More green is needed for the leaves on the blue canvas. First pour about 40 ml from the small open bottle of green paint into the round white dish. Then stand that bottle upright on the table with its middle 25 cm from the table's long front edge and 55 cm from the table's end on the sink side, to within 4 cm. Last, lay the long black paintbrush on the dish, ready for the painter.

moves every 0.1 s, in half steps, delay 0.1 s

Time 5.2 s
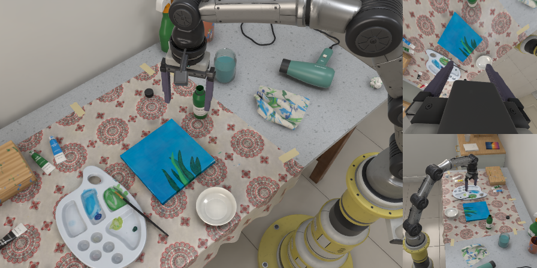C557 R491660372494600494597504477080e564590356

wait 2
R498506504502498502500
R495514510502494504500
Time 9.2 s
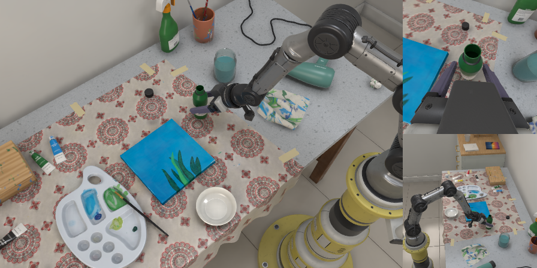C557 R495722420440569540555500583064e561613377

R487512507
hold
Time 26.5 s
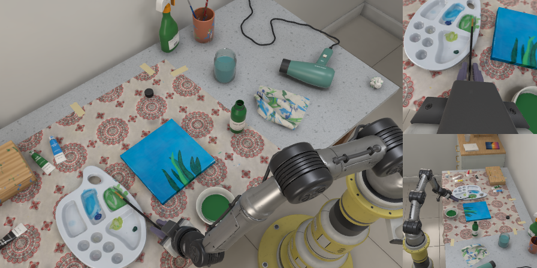C557 R467732325446571545563500577013e538626312

R500500500500500500497
hold
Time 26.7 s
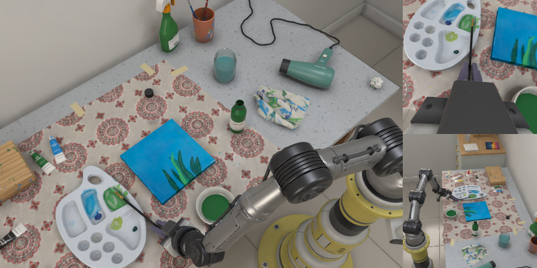C557 R467732325445571544563500578009e538626312

R500500500500500500497
hold
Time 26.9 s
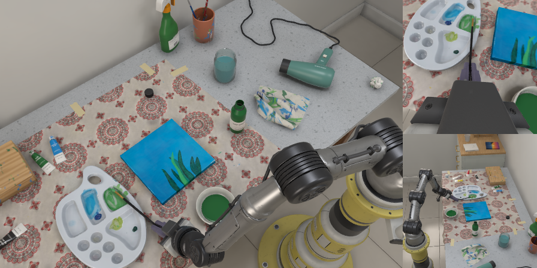C557 R467732325445571545563500577004e538626312

hold
R500500500500500500505
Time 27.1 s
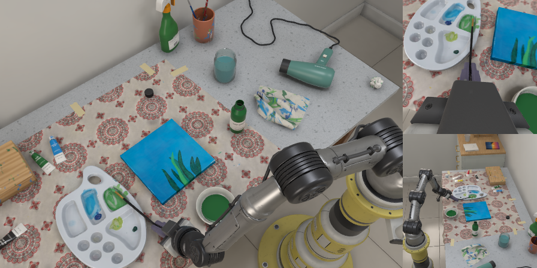C557 R467732325445571545563500577004e538626312

hold
hold
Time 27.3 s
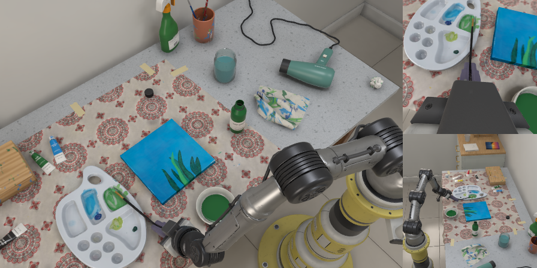C557 R467732325445571544563500577004e538626312

hold
hold
